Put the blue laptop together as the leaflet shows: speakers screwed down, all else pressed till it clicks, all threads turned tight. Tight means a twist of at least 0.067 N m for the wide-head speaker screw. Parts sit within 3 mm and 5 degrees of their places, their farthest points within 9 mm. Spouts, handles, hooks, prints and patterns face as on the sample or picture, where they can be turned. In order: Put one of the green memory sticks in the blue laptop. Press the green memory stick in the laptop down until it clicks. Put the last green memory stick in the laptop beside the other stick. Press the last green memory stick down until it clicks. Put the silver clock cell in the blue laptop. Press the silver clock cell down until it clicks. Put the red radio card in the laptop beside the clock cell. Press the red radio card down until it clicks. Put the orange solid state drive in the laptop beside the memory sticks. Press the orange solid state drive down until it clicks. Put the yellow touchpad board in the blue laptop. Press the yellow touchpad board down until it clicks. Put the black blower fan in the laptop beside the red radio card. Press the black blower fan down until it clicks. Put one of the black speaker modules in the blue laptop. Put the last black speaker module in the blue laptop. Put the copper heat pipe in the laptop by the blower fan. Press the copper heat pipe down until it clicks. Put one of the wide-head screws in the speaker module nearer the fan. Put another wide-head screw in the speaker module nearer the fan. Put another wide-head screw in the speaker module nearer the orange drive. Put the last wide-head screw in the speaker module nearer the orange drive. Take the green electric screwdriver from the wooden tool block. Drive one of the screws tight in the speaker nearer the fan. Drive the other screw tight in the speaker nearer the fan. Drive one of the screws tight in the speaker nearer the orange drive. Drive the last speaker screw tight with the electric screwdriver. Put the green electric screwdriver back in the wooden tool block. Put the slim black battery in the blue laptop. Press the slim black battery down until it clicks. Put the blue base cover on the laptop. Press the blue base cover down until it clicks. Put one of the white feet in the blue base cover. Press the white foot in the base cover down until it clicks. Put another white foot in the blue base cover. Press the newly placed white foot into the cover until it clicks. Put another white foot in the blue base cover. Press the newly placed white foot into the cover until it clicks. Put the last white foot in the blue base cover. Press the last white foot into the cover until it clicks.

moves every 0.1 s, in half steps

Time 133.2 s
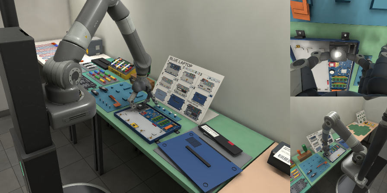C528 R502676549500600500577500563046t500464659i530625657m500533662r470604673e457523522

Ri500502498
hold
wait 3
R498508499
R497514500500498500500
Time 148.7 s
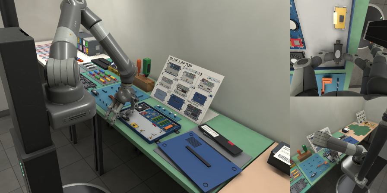C528 R480679523494600495423492436023t500476658i530598674m500522660r470598674e417539544

R501492498t500501500i500513493m500499500r500511494
Ri500518490r500515492
Ri500515491r500519488
Ri500514490
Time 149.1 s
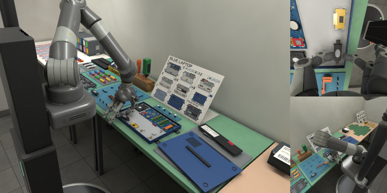C528 R480678522494600495423492437022t500476658i530613666m500521660r470613666e417538543

R499498502500498500500t500498500i500510492m500502500r500510492
R494488508502490501500i500508494r500507495
R489478514502480501500
R478478528502462501500r500502498
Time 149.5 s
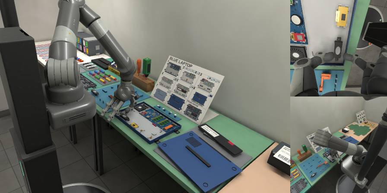C528 R479675524494600495428493431025t500475658i530625657m500523660r470624657e415535541

R467484543504446501500
R462488549504438501500
R461490551503434502500
R461490551503434502500
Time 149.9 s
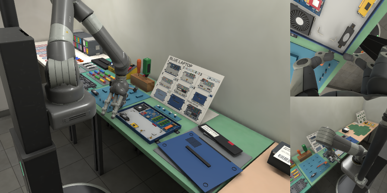C528 R471672534495600495467494406025t500475658i530624657m500523660r470624657e409529535

R461492551506434502500
R459494549506434502500
R459496549504436501500
R461498551504436501500
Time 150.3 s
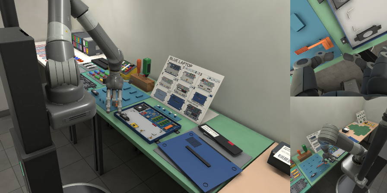C528 R462671546496600497518497402025t500475658i530624657m500523660r470624657e407524530

R462500549503434502500
R462500549503434502500
R461500551504436501500
R459500549504436501500
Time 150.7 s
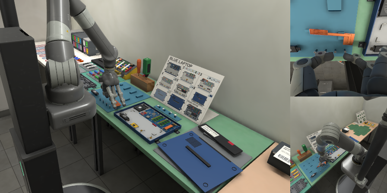C528 R454671557497600497564500423025t500475658i530624657m500523660r470624657e406522528

R459500549503434500500e491500498
R461498551503434500500e490502500
R461500551503436500500
R462500549504436501500
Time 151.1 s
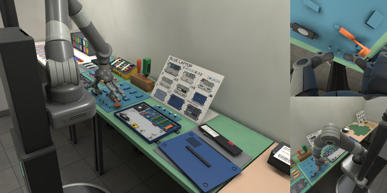C528 R445671568499600498593500464025t500475658i530624657m500523660r470624657e404522527

R462500549503434502500
R461500551502434501500
R459500549503436500500
R460500548503436500500
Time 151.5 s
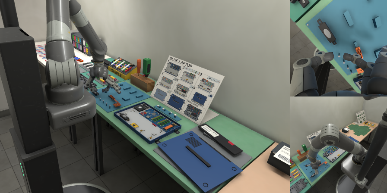C528 R436671579499600499599501515025t500475658i530624657m500523660r470624657e405523529

R463500547503436500500
R466500544501442498500
R471500538501452498500
R478500526502466501500
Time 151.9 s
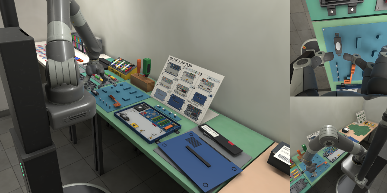C528 R428671589501600499583500556025t500475658i530624657m500523660r470624657e405525531

R489500514502480501500
R495500506500490500500
hold
hold
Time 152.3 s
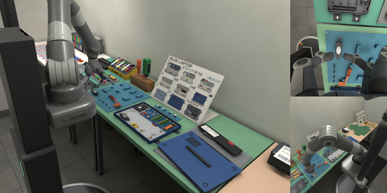C528 R427671591500600500576500565025t500475658i530624657m500523660r470624657e406526531

hold
R500516500502502501500
R500532500
R501534498
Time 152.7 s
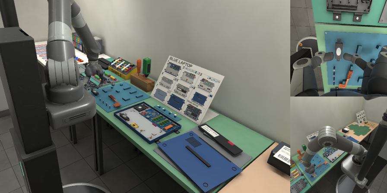C528 R427675591500600500577500564025t500475658i530624657m500523660r470624657e406528533

R501526498e497516513
R501514498e497510508
Re499502502
hold
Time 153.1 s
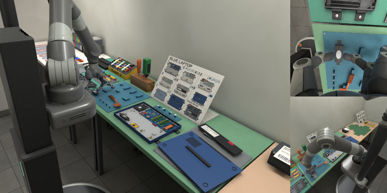C528 R427678591500600500577500564025t500475658i530624657m500523660r470624657e406530535

hold
Rt500505500m500495500
hold
Rt500505500m500495500
Rt500503500m500496500
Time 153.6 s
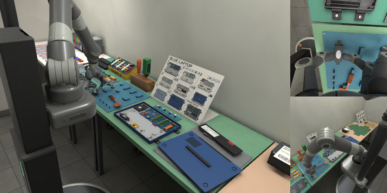C528 R427678591500600500577500564017t500479658i530624657m500519660r470624657e406530535

Rt500498500m500499500
Rt500501498i500499501m500495497r500498502
Rt500504497i500495504m500491495r500495505
Ri500492507m500492496r500493506
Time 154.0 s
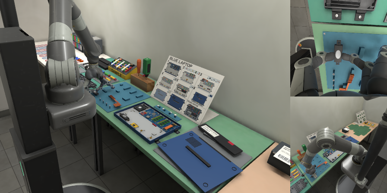C528 R427678591500600500577500564017t500478658i530621660m500518660r470622660e406530535

Rt500506497i500492506m500491496r500492506
Ri500492506m500490496r500492506
Rt500507497i500492506m500489495r500492506
Rt500508497i500492505m500488495r500492505
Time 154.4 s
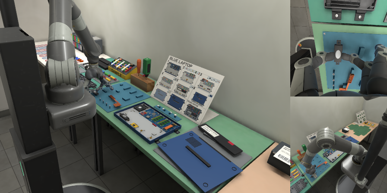C528 R427678591500600500577500564016t500478658i530612668m500517660r470612667e406530535

Ri500492505r500492505
R501492498500502500500t500508496m500488494r500492505
R505478494500506500500i500493504r500492505
R517474478500518500500r500492504
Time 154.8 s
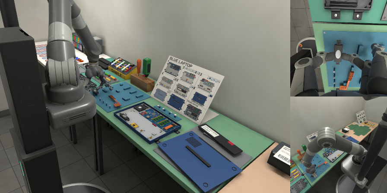C528 R428675590500600500579500561016t500478658i530603673m500517660r470602673e406528534

R536480454499538502500
R551486438499554502500i500497502r500496502
R558488429499562502500i500497501r500497501
R561490425497564500500
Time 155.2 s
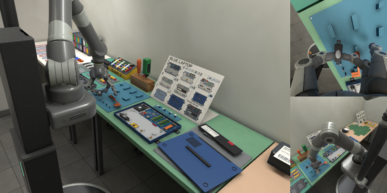C528 R439672576499600500597501523016t500478658i530598675m500517660r470596676e409522529

R559492427497562500500
R559494427497562500500i500497501
R561496425497562500500e513490490
R559498427497562500500
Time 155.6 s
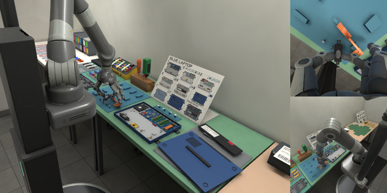C528 R452671559498600499597502475016t500478658i530595676m500517660r470595676e413519525

R558498429497562500500
R561498428497564500500
R561500425496564499500
R561500425496562499500
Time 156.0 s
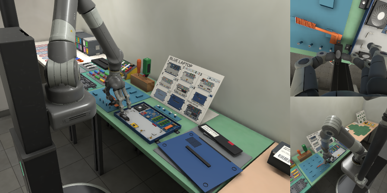C528 R465671543497600498573501432016t500478658i530595676m500517660r470595676e418517524

R561500425496562499500
R559500427496562499500
R559500427496562499500
R559500427496562499500e531516519
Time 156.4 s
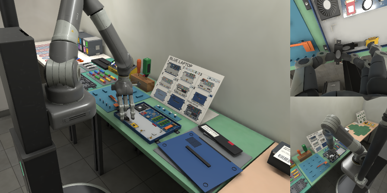C528 R478671527496600498533499405016t500478658i530595676m500517660r470595676e426519526

R561500428496562499500
R559502427496562499500
R561502425494562498500
R561502425494562498500
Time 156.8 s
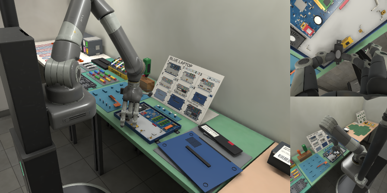C528 R492671510495600496485496401016t500478658i530595676m500517660r470595676e436523530

R559504427494562498500
R559506427495562496500
R559506427495562496500
R556508432494558498500
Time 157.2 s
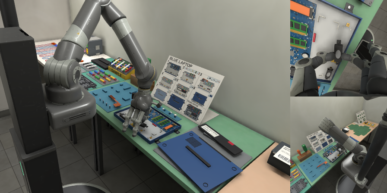C528 R505672494495600495440493420016t500478658i530595676m500517660r470595676e449531534

R548510441496550499500
R535514459497536498500
R518520476497518498500
R506518492498506499500
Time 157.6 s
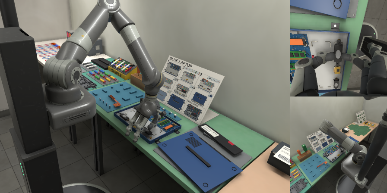C528 R511676486494600494424492436016t500478658i530595676m500517660r470595676e459539536

hold
hold
hold
R497508500
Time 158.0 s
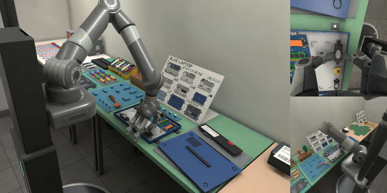C528 R511677487494600495424492436016t500478658i530595676m500517660r470595676e460540536

R496514499501500498500
R497514498
R498510499
hold
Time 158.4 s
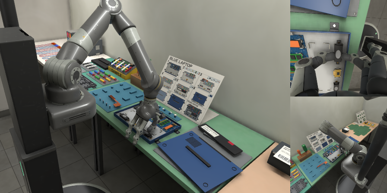C528 R511679486495600495423493436016t500478658i530595676m500518660r470595676e461541536

R500502500
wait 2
Rt500504498m500494497
Rt500499500m500499500
Rt500498500m500502500
Rt500497500m500503500
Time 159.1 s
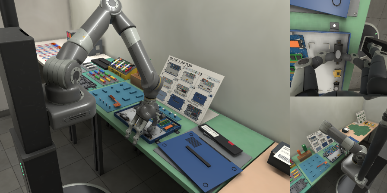C528 R511679486495600495423493436017t500477658i530595676m500517660r470595676e461541536

hold
Rt500499500m500503500
hold
Rm500503501
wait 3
R498498499
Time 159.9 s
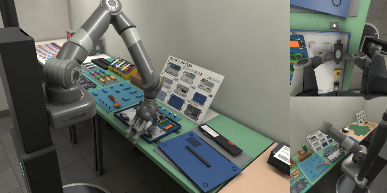C528 R511679486495600495423493436022t500476658i530595676m500520660r470595676e461541536

R498494499
R500490500m500502501
R500490500i500510495m500501500r500510495
Ri500517491m500500499r500517491
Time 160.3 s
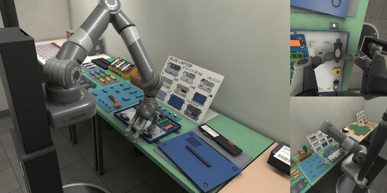C528 R510678486495600495423493436024t500476658i530600674m500522661r470600673e460540536

Rt500501500i500517490r500517490
Ri500516489m500499500r500516489
Ri500514490r500513490
R499492504502496501500t500502499i500511492m500497499r500510492
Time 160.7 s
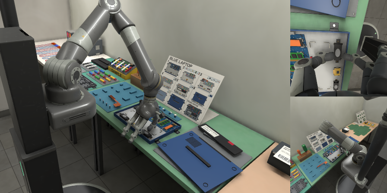C528 R510678486495600495423493436022t500476658i530619662m500522660r470618662e460540536

R493482512502488501500t500508496i500501499m500487494r500501499
R485478526502472501500t500502499i500501499m500496498r500503498
R473482545502454501500t500508497i500499501m500488495r500497503
R465486559503442502500t500498502i500503497m500505503r500503498
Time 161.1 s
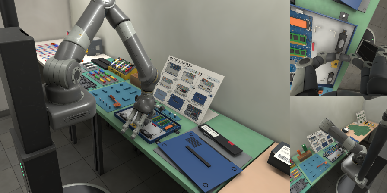C528 R506673494495600495443493418006t500482656i530620661m500511656r470622660e454534534

R462488565504438501500t500498502i500505496
R464490563504436501500
R462492562504436501500
R462494565503436502500i500504496
